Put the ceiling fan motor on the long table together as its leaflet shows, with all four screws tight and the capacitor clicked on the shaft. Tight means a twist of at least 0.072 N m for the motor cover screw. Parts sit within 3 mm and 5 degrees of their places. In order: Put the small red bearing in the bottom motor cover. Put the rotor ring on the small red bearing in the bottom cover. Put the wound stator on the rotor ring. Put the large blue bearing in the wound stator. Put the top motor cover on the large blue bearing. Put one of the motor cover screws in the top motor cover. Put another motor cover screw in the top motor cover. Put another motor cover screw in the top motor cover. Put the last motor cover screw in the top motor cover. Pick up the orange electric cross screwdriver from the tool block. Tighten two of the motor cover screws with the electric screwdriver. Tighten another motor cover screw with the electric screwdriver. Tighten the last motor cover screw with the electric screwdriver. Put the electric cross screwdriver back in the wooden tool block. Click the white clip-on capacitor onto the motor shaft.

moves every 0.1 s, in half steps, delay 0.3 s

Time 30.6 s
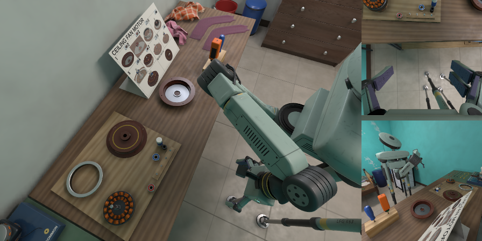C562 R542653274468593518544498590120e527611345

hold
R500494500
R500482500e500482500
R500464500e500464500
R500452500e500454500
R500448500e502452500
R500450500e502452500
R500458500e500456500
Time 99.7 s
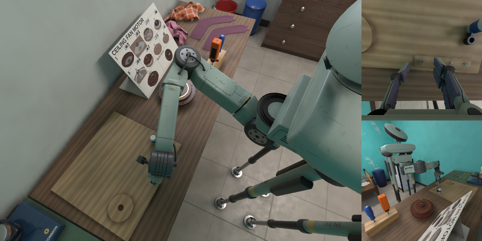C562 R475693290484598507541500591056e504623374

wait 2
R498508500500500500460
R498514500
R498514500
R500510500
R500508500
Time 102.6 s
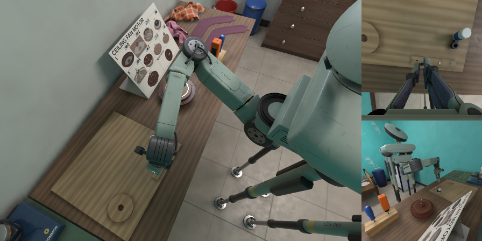C562 R476680297483598506538501592008e509618379

R515494611500494502500e602532569
R517494611502494502500
R521494610502494500500
R525494611502494500500
R529494609500494500500
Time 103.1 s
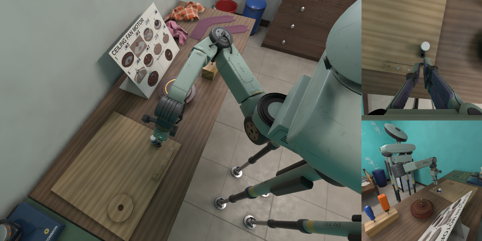C562 R479678326481598504533502595008e535623400

R533494608500496502500
R539494605500496502500e610538515
R545494604502494500500
R550494600502494500500
R551494595500494500500
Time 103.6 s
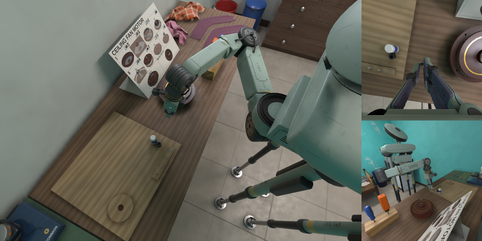C562 R488676358479598503527503596008e571633411

R557492596500494502500
R561494594500494502500
R561494594500494500500
R561494594502494500500
R561498592502494500500e563528476
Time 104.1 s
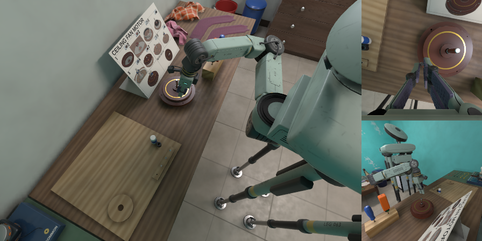C562 R501674382478598502522503598008e594640409

R558508586500494502500
R539536559500494500500
R519562531502496500500
R503564508502498500500
R500548500
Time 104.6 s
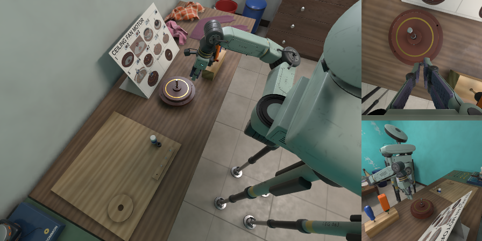C562 R517675406476597500516504599008e614649402

R500526500
R500510500
hold
hold
R500500500
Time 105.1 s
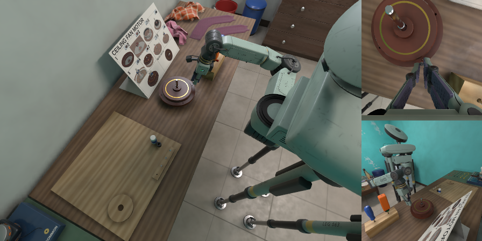C562 R518687408477597500514503599008e618656400

hold
hold
R496512501
R492520503
R492516503
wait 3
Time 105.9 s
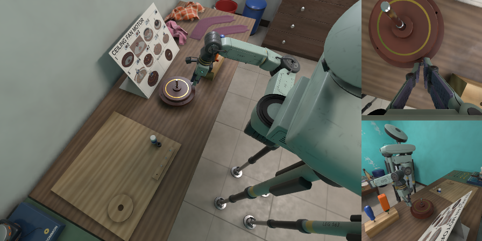C562 R517690409477597500514503599008e617658400

hold
R500504500
R500506500
R500508500
hold
R500502500
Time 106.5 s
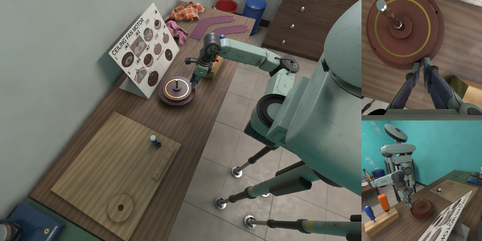C562 R517691409477597500514503599008e617658400

hold
hold
R500500500500498500514
R500500500500498500505
hold
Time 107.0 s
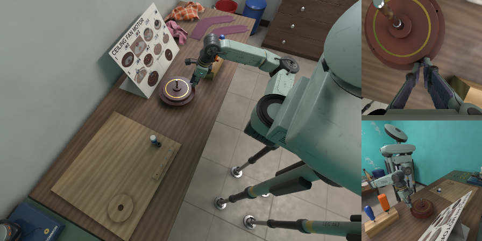C562 R517691409477597500514503599008e617659400

hold
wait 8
R500466500500498500503
R500430500502496500500
R500406500506492501500
R498398498510486500500
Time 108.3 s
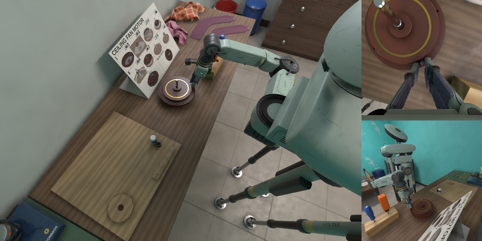C562 R517691409477597500513503599013e617659400

R486396488512480500500e489408506
R468410475514476502500e477412508
R445446456517474503500e458444515
R426484439515474504500
R417510432515476504500
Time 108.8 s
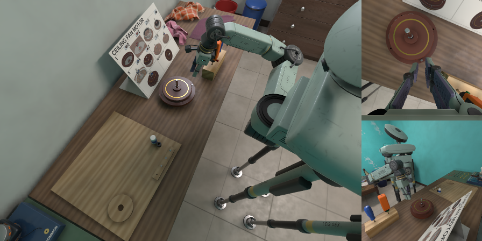C562 R516668408476597505503496600016e614642402

R417520432513478504500
R416526430513478506500
R418526428511478506500
R423528423511480506500
R431528418511480506500
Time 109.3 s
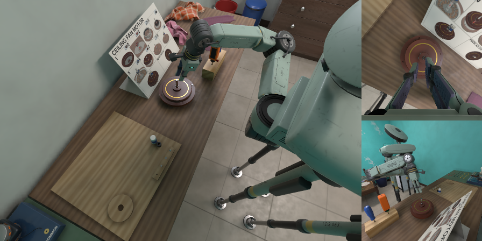C562 R495663391471595513480481596016e594631408

R440528412511480508500
R449528407507480507500
R460528401500478500500
R472528395493472493500e416510495
R484528395490468489500e424520496
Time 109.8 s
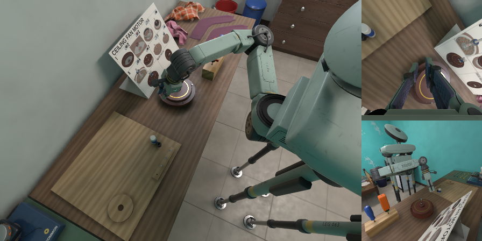C562 R478670372464592516465470589016e575628410

R495526400488466488500
R505526402490466487500
R511524401492466485500
R515524401492466485500
R517522402492466485500
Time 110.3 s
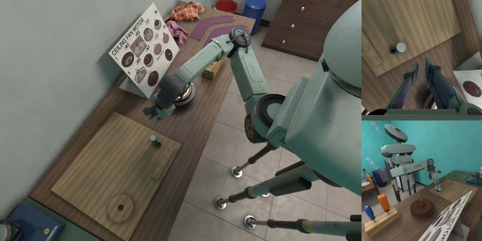C562 R472678342468595501439479576016e551630407

R519524400494468485500
R519524400496468484500
R518528406496470486500
R515532425496476488500
R509534456497486492500
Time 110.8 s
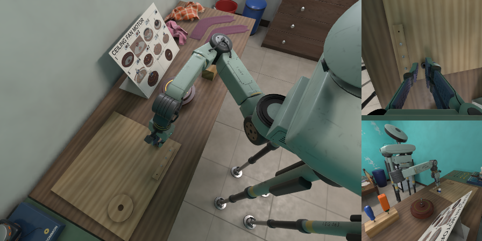C562 R476684315483598488417493555016e530632399

R504534485499492496500
R500522500
R498510502
hold
hold
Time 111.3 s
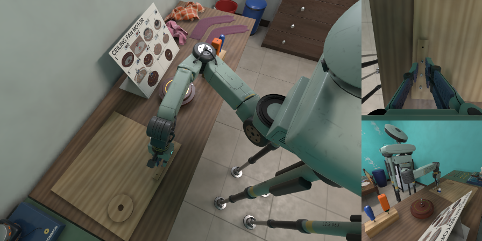C562 R479692302493599485409500541016e521636394

R500500500
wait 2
R500510500
R502520498498502500500
R502522498
R500518500
